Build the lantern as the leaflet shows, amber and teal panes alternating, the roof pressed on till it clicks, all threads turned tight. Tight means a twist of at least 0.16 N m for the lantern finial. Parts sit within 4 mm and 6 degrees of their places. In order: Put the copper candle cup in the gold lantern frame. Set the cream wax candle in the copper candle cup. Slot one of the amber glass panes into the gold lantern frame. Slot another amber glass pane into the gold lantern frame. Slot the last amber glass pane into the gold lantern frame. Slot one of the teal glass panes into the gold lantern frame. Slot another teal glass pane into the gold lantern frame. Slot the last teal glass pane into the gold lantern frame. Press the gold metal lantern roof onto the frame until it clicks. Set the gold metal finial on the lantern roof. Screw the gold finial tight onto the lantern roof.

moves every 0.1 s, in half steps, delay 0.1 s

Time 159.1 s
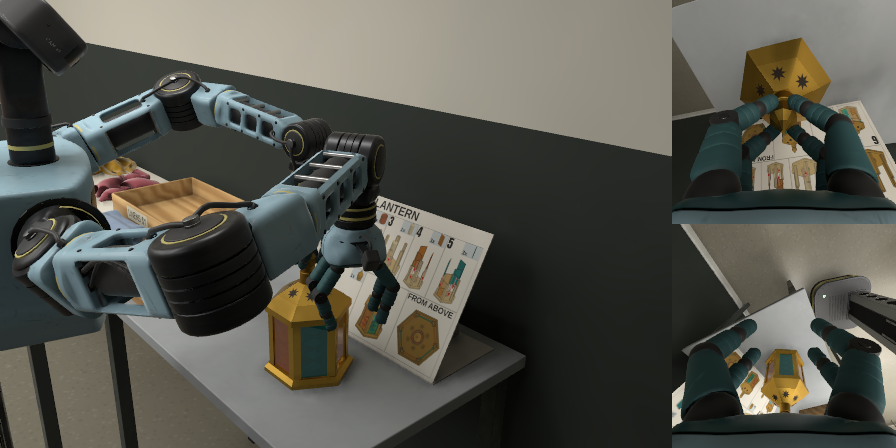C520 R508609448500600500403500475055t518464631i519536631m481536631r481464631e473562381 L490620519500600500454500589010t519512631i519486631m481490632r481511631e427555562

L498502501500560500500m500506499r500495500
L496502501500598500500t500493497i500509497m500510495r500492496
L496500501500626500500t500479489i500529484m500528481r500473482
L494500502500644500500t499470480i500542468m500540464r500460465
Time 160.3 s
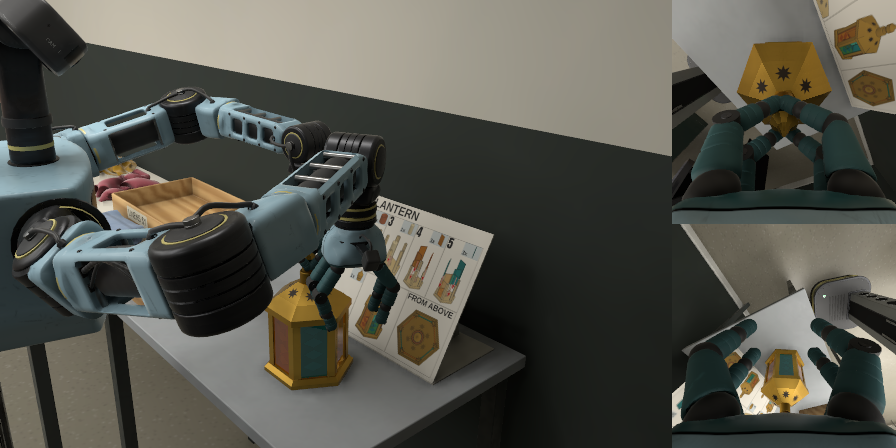C520 R508609448500600500403500475055t518464631i519536631m481536631r481464631e473562381 L490621518500600500600500504000t520502626i519492629m481496629r481506630e428563564

L499498503499656498500
L499498503501654497500e502508499
L499496503501654497500
L499498503501654497500
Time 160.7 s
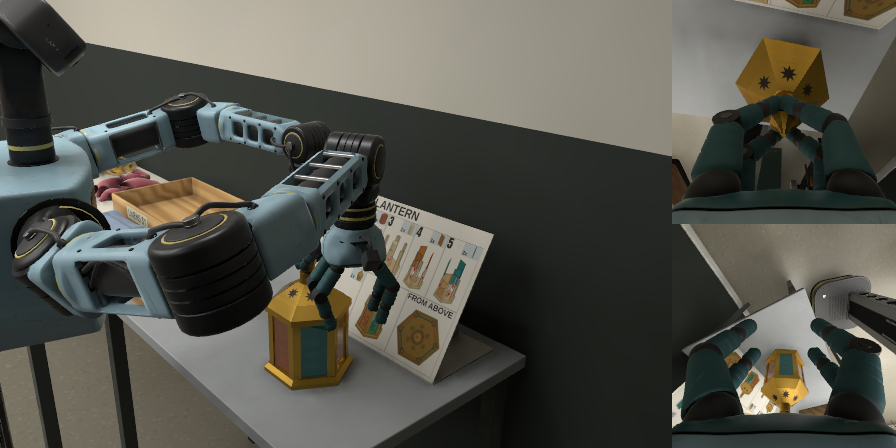C520 R508609448500600500403500475055t518464631i519536631m481536631r481464631e473562381 L490621518500600500560500420000t520502626i519492629m481496629r481506630e429566565

L499498503500656500500
L499498503499656498500
L499498503499656498500
L499498503499654498500
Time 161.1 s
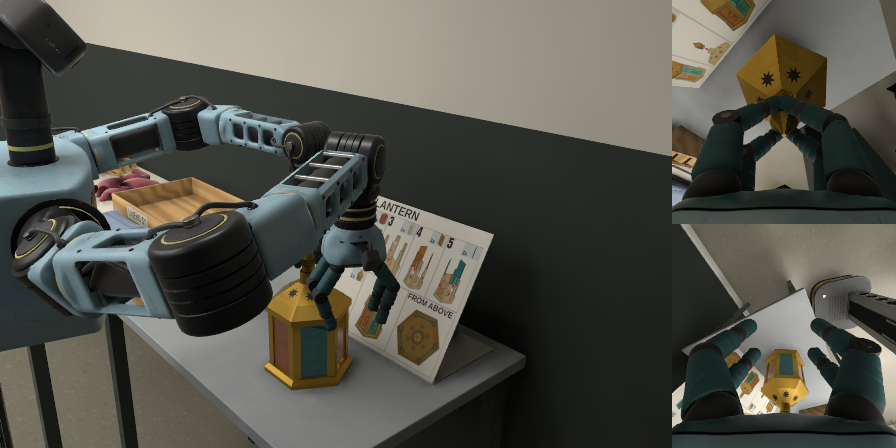C520 R508609448500600500403500475055t518464631i519536631m481536631r481464631e473562381 L490621519500600500480500402000t520502626i519492629m481497629r481506630e429568565

L499498503499654498500
L499498503499654498500
L498498501500656500500
L498498501500656500500
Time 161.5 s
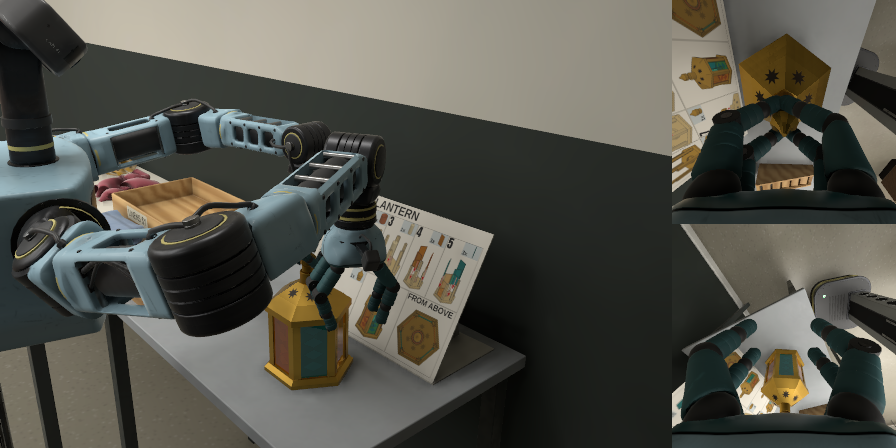C520 R508609448500600500403500475055t518464631i519536631m481536631r481464631e473562381 L490621519500600500413500451000t520502626i519492629m481497629r481506630e429570565

L498498501500652500500
L498498501498632501500
L498498501498604501500e498500501
L496498501498566501500
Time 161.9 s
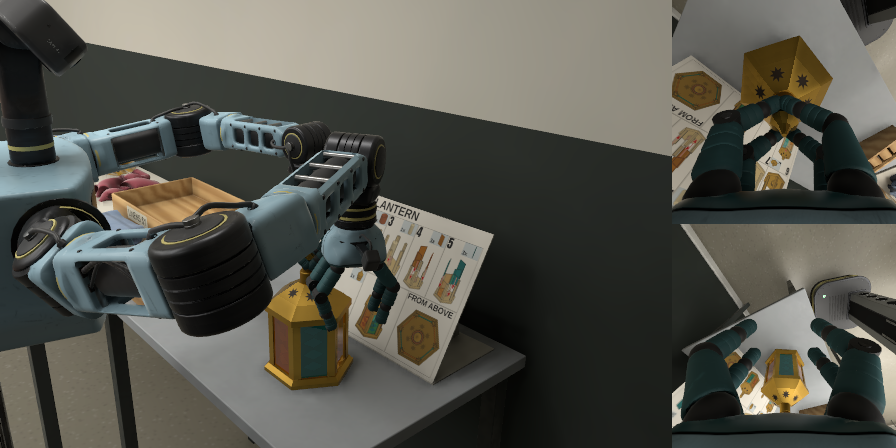C520 R508609448500600500403500475055t518464631i519536631m481536631r481464631e473562381 L490621519500600501401500517000t520502626i519492629m481497629r481506630e429571565

hold
Lt498479485i500538468m500539463r500460464
L496496501500504500500t498484490i500533476m500534472r500465473
Lt498485491i500530479m500532475r500468476
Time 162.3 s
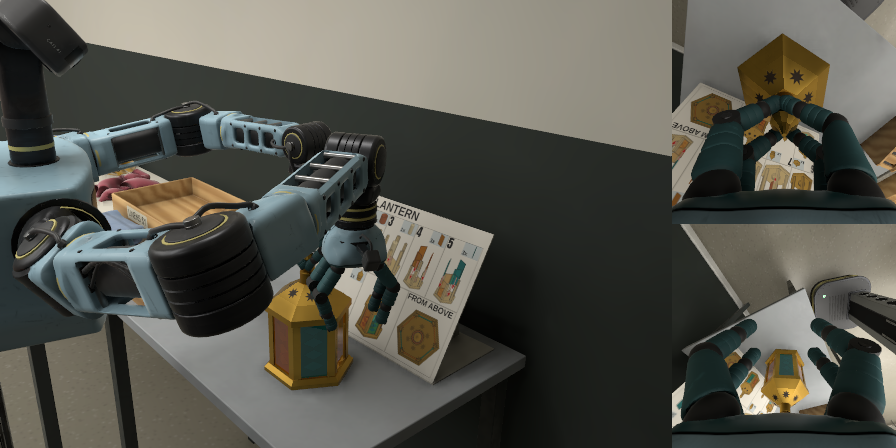C520 R508609448500600500403500475055t518464631i519536631m481536631r481464631e473562381 L490621519500600500407500538000t520502626i519492629m481496630r481506630e429570565

hold
Lt499488493i500527482m500528479r500471479
Lt499502499i500511493m500510492r500489492
L496496501t499518504i500490501m500487500r500511500
L496494501498502501500t498523504i500482502m500478501r500519501
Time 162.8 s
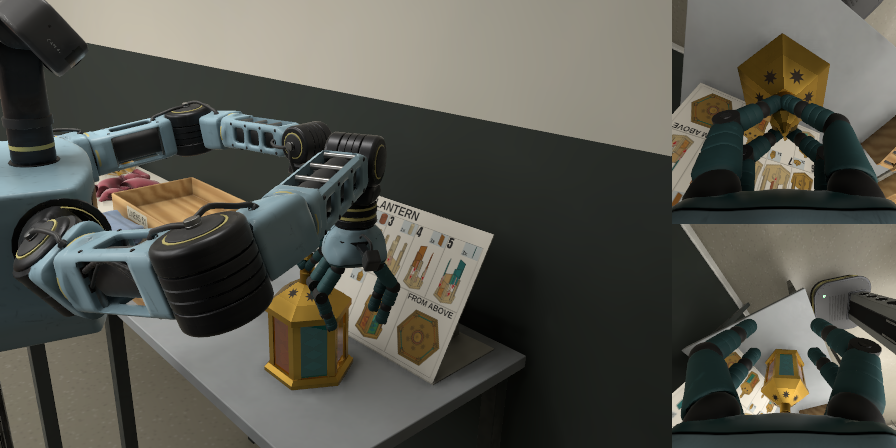C520 R509609448500600500403500475055t518464631i519536631m481536631r481464631e473562381 L490621519500600501407500538000t520504627i519491628m481496629r481507629e429570565

L496492501499490498500t498524504i500480503m500475502r500522502
L496496501500468500500t499513502i500485502
L498498501500438500500t500503501i500495501m500494501r500506501
L498500501500410500500t500498500r500500501
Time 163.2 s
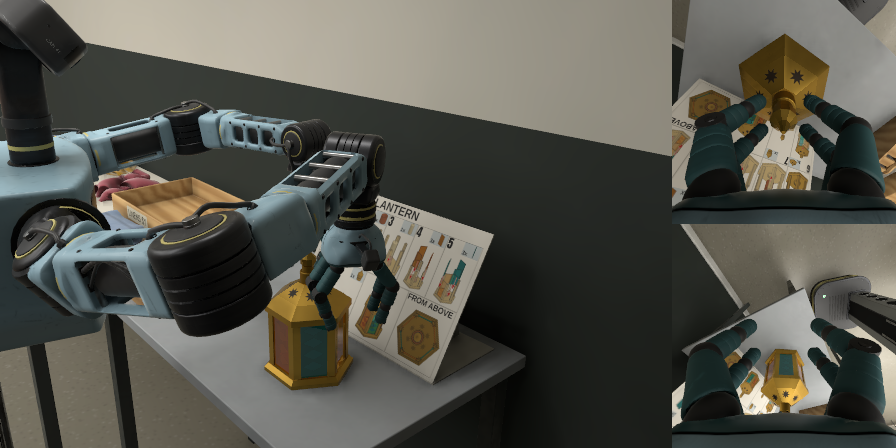C520 R508609448500600500403500475055t518464631i519536631m481536631r481464631e473562381 L490620519500600500403500525040t519529631i519472631m481472631r481528631e429570565

L498498501500392500500i500502500m500502500r500498500
L496498501500382500500
L496498501499380498500i500501500m500501500
L496498501499378498500
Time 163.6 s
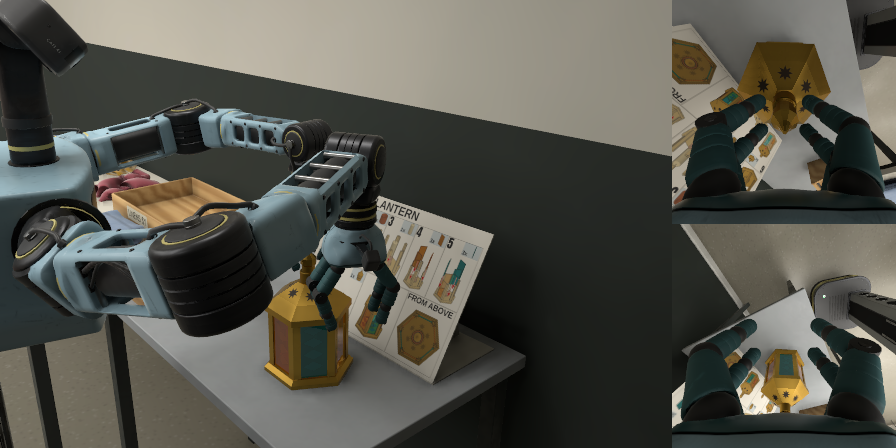C520 R508609448500600500403500475055t518464631i519536631m481536631r481464631e473562381 L490620519500600500404500473036t519526631i519474631m481473631r481526631e429569565

L496498501499378498500
L498498501500378500500
L498498501500378500500
L498498501500378500500
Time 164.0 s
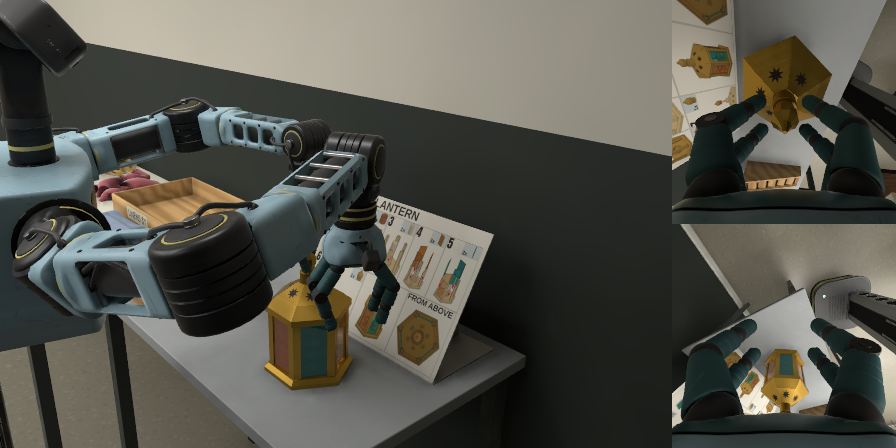C520 R508609448500600500403500475055t518464631i519536631m481536631r481464631e473562381 L490620519500600500442500419036t519526631i519474631m481474631r481526631e429568565

L496498501500378500500e497488499
L492498501500378500500
L491498499500378500500
L490498497500378500500
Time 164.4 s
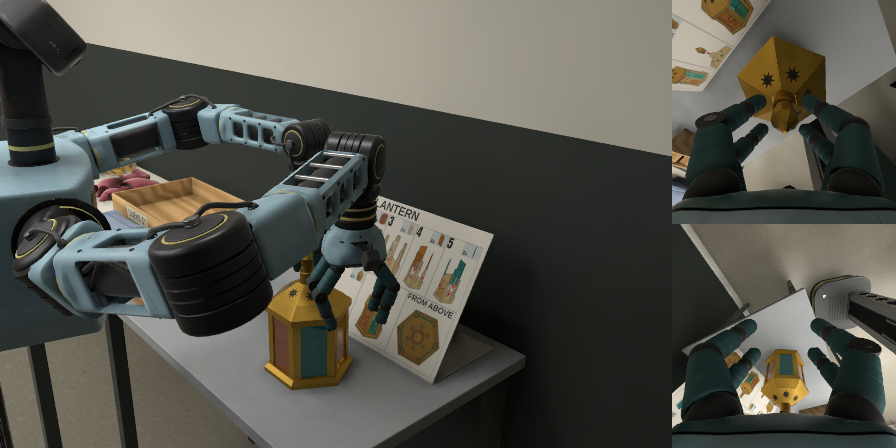C520 R508609448500600500403500475055t518464631i519536631m481536631r481464631e473562381 L490620519500600500505500400036t519526631i519474631m481474631r481526631e429567565

L492498494500378500500
L492498490500378500500
L494498489500378500500
L496498489500376500500
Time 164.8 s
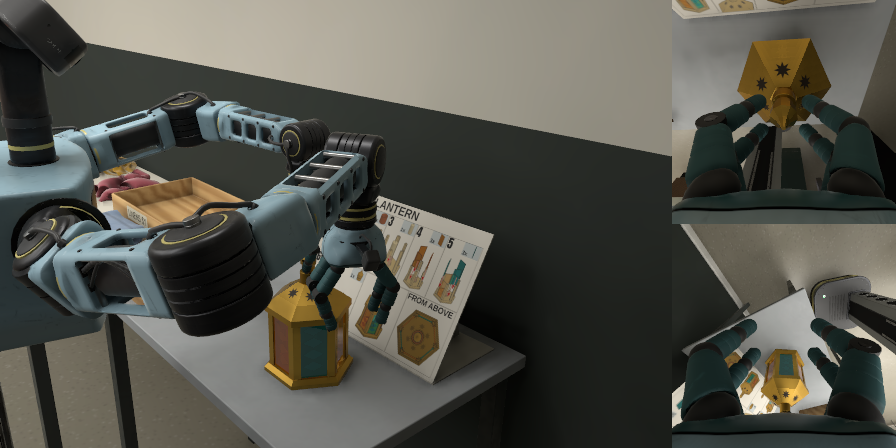C520 R508609448500600500403500475055t518464631i519536631m481536631r481464631e473562381 L489620517500600500572500431036t519526631i519474631m481474631r481526631e429565565

L500498489500376500500e504484486
L504498488500376500500
L509498488500378500500
L512500492500378500500
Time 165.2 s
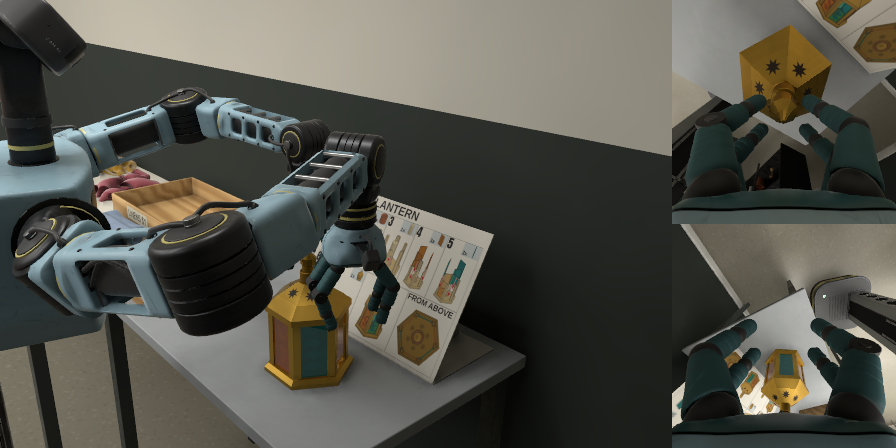C520 R508609448500600500403500475055t518464631i519536631m481536631r481464631e473562381 L490619515500600500599500484036t519526631i519474631m481474631r481526631e429563563

L515498495500378500500
L515498501500378500500
L513498506500388500500
L509498507499406498500
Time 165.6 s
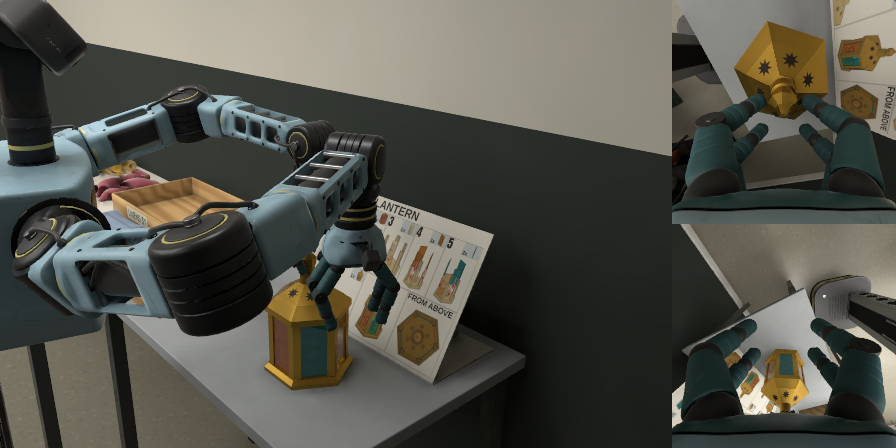C520 R508609448500600500403500475055t518464631i519536631m481536631r481464631e473562381 L492619515500600500587500549036t519526631i519474631m481474631r481526631e430561560

L505498507499434498500
L502498506502462499500
L499498504500482500500
hold
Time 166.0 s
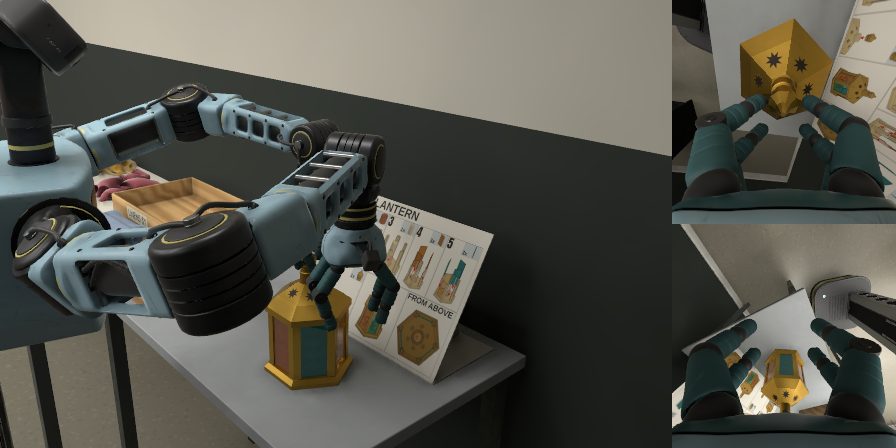C520 R508609448500600500403500475055t518464631i519536631m481536631r481464631e473562381 L494619516500600500564500576036t519526631i519474631m481474631r481526631e430561559

hold
hold
Lt500494500i500506500m500506500r500494500
L497498499500502500500t500488500i500512500m500512500r500488500
Lt500496499i500506499m500505499r500495499
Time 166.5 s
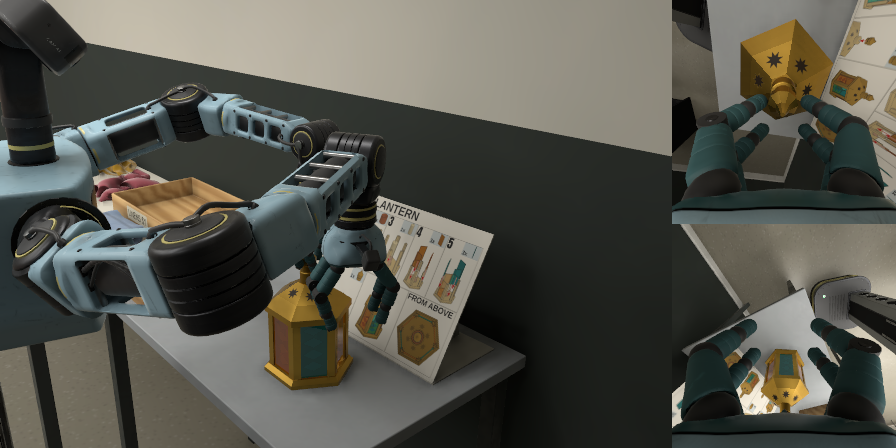C520 R508609448500600500403500475055t518464631i519536631m481536631r481464631e473562381 L494619516500600500563500577027t519521631i519478632m481479631r481521631e430561559

L498500501t500488495i500522491m500520492r500480492
Lt500475487i500539477m500535479r500465479
L498502501t500467480i500548464m500542468r500459468
L498502501500502500500t500468481m500530476r500471476
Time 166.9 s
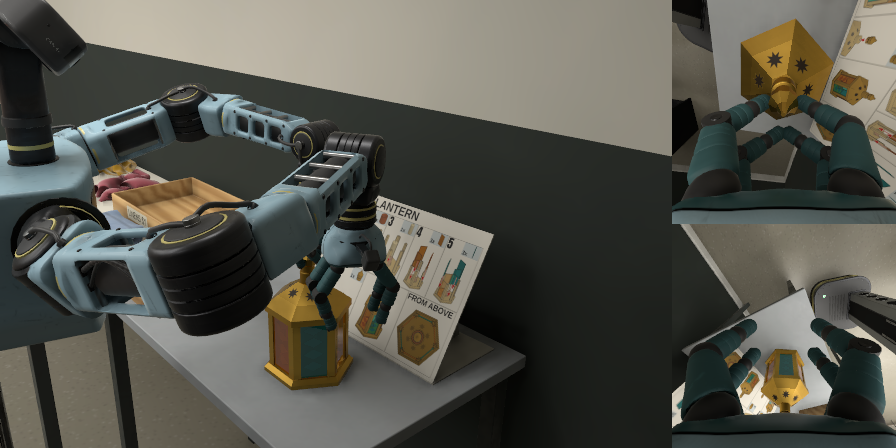C520 R508609448500600500403500475055t518464631i519536631m481536631r481464631e473562381 L494619516500600500564500577023t519519630i519480631m481495625r481505625e430561559

L496504501500506500500t500466480i500549462m500531474r500469475
L495504498501522497500t500467481
L492504496501542497500
L487504494501568497500
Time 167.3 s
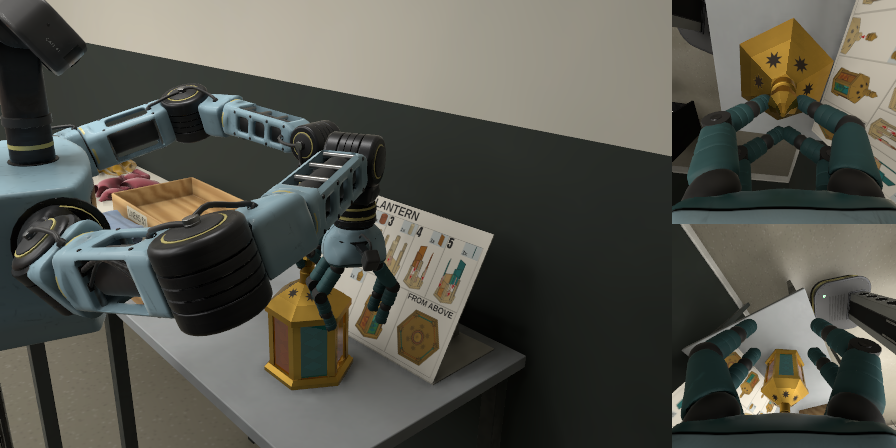C520 R508609448500600500403500475055t518464631i519536631m481536631r481464631e473562381 L494620515500600500571500571022t519518629i519480631m481495625r481504625e430561559

L485504493500588500500
L481504494500602500500
L480506496500608500500
L478506499500608500500
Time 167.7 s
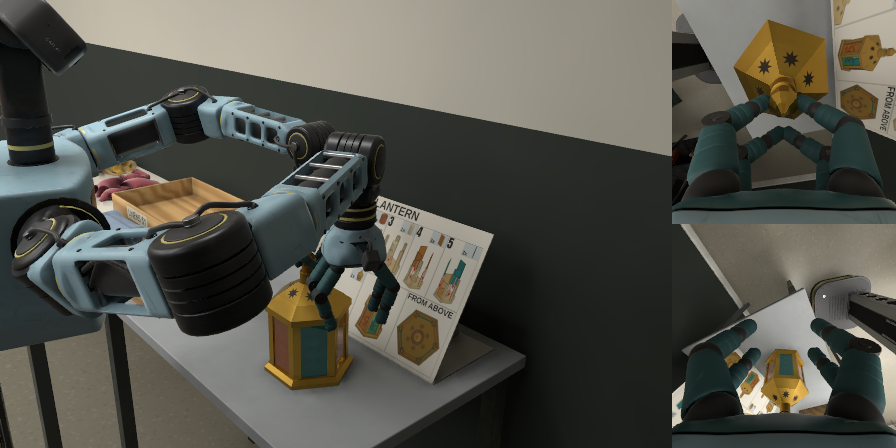C520 R508609448500600500403500475055t518464631i519536631m481536631r481464631e473562381 L492620514500600500594500535022t519518630i519480631m481495625r481504625e430562560

L479506501500608500500
L480506505500608500500
L479506507499610498500
L480506509499610498500
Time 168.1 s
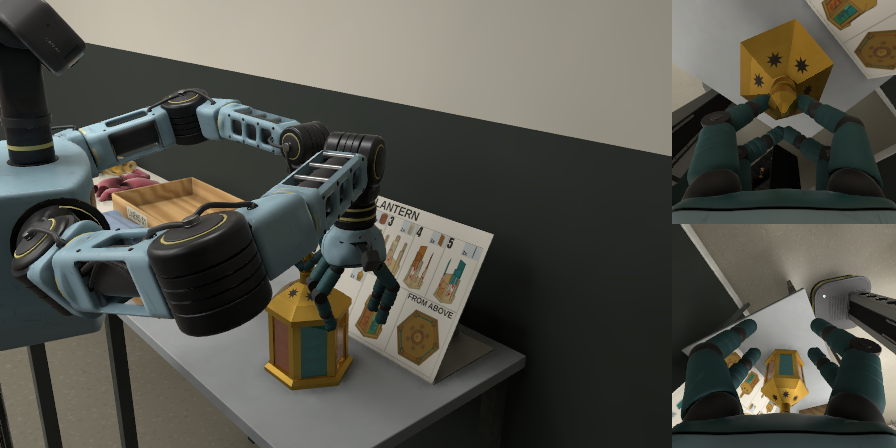C520 R508609448500600500403500475055t518464631i519536631m481536631r481464631e473562381 L489620514500600500597500477022t519518629i519480631m481495625r481504625e430563562

L481506513498610501500e491506518
L484506514498610501500
L484506516500610500500
L488506519500608500500
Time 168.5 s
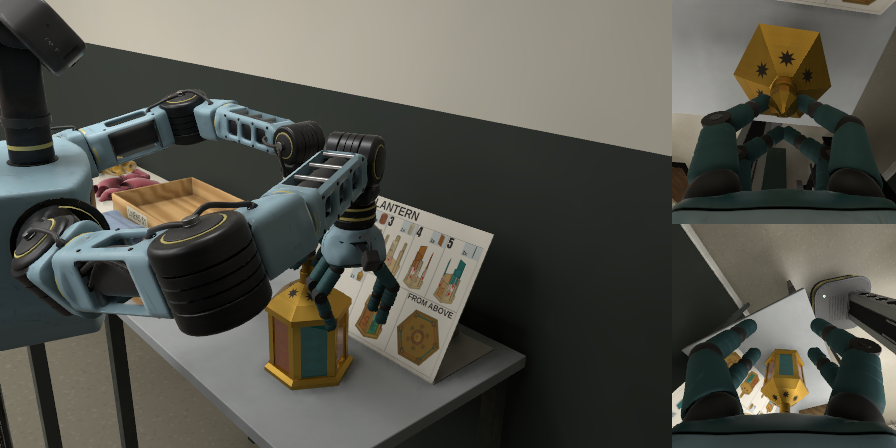C520 R508609448500600500403500475055t518464631i519536631m481536631r481464631e473562381 L487620515500600500567500426022t519518629i519480631m481495625r481504625e428564565

L490506520500608500500
L493506522499608503500
L495506521498610501500
L499506522498610501500
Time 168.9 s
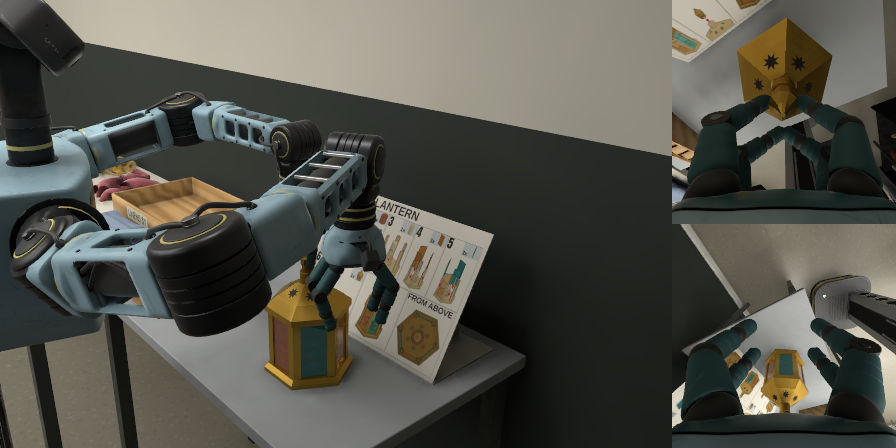C520 R508609448500600500403500475055t518464631i519536631m481536631r481464631e473562381 L485620518500600500514500401022t519518630i519480631m481495625r481504625e427566567

L501506521500608500500
L503506520501602502500
L504506518501594502500
L505508515501584502500
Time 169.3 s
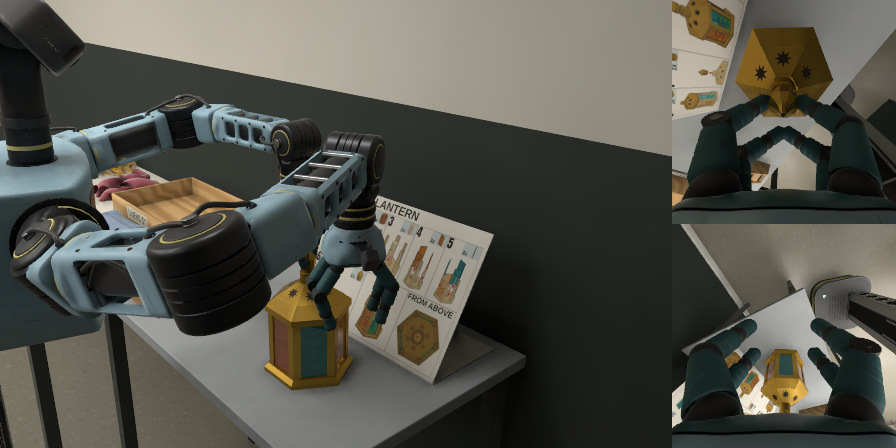C520 R508609448500600500403500475055t518464631i519536631m481536631r481464631e473562381 L486620520501600500457500409022t519518630i519480631m481495625r481504625e426568569

L506508513500574500500
L506508511500564500500
L505508509501556502500
L505508509501548502500
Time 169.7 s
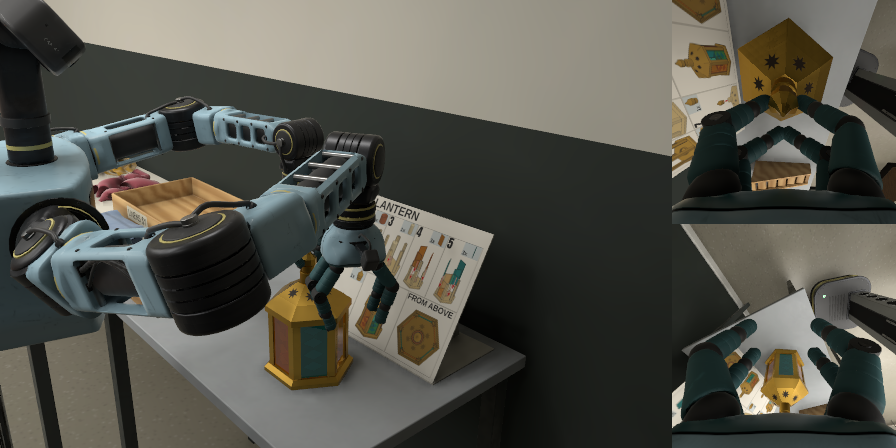C520 R508609448500600500403500475055t518464631i519536631m481536631r481464631e473562381 L487620522501600500425501433022t519518630i519480631m481495625r481504625e426569570

L505508507501540502500
hold
L501508504501514502500
hold
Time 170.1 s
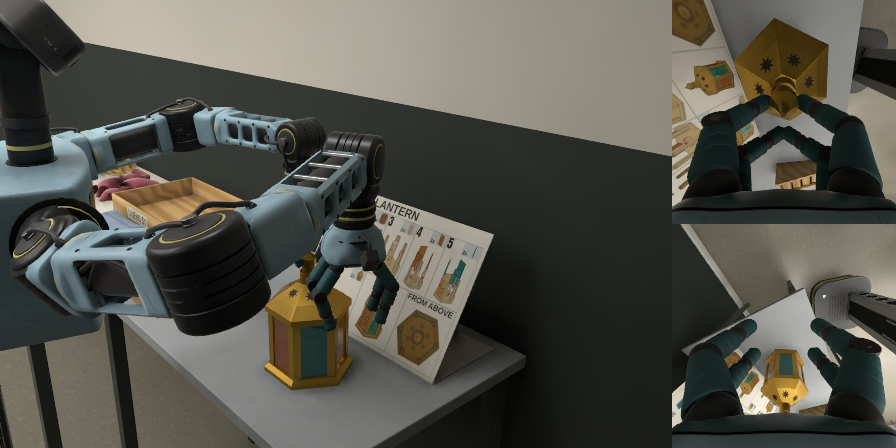C520 R508609448500600500403500475055t518464631i519536631m481536631r481464631e473562381 L487620523501600500413500450022t520519630i519480631m481495625r481504625e427570569

hold
Lt499467481i501549461
hold
L499508503500506500500
L501506504500514500500i501549462
L501506504501524502500i501549462
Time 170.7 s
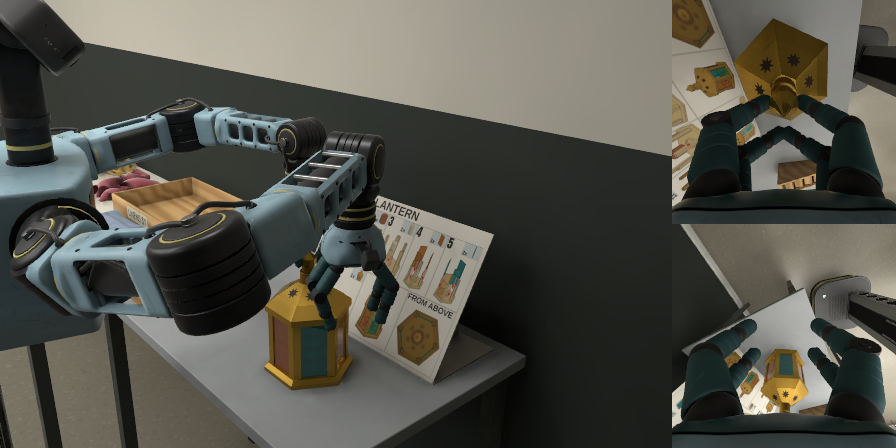C520 R508609448500600500403500475055t518464631i519536631m481536631r481464631e473562381 L488620523500600500413500451022t519519630i519480631m481495625r481504625e427570569

L504506505501534502500i501549462
L506508504503542501500i501549461
L506508504502546499500i501549461
L506508504502544499500i501549462
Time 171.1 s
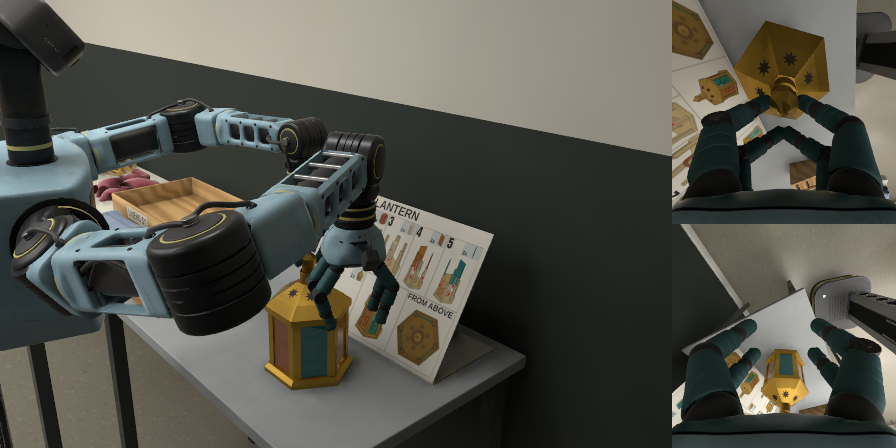C520 R508609448500600500403500475055t518464631i519536631m481536631r481464631e473562381 L488620523500600499407500464022t519519630i519480631m481495625r481504625e427570569

L505506502501536502500i502549462
L503506503501526502500i502549461
L501506502501516502500i502549462
Li502549462
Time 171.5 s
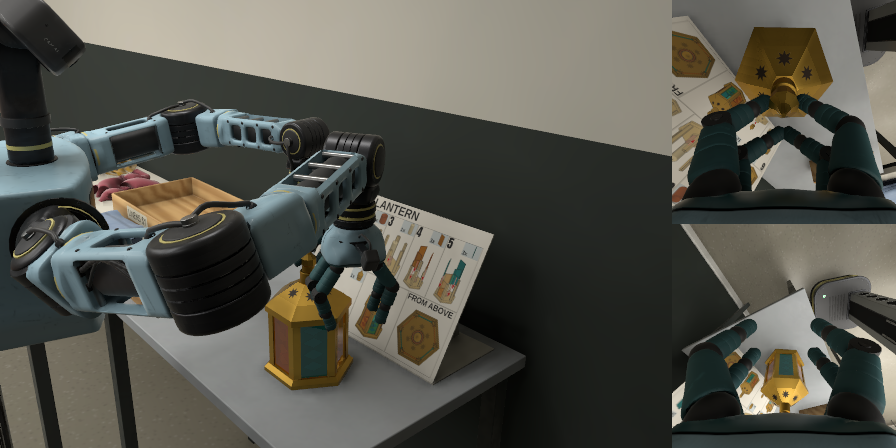C520 R508609448500600500403500475055t518464631i519536631m481536631r481464631e473562381 L489620523500600500401500483022t520519629i519481631m481495625r481504625e427570568

L499506503t498467482i502549462
Li502549461
Li502549461
Lt499474487i502541474m500525482r500475482
Lt500491497i501516494m500509495r500491495
Lt500501500i500499500m500499500r500501500
Lt500503500i500497500m500497500r500503500
